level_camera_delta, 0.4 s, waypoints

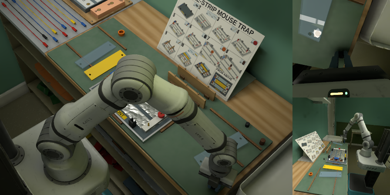R 218 1154 550, 0 100 0, 87 0 -48, 15. Base. Camera 1181, -1 78 63, 100 1 0

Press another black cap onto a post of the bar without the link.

R398460610500500500492 B500500500
